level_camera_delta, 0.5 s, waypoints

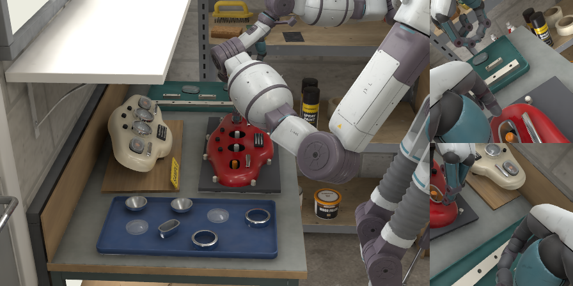R 107 806 1980, 0 100 0, -93 0 -37, 0, tips 24 48 133, 28 65 135, 9 54 86. L 61 842 1763, -1 100 0, -7 0 -100, 41, tips 22 -16 154, 22 -98 154, 9 -55 85. Base. Camera 925, 0 48 88, 100 1 0

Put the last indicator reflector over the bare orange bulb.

R500500500t500502499i500499500m500500500 L492487477500504499500t500501500i499499500m500501507 B500500500
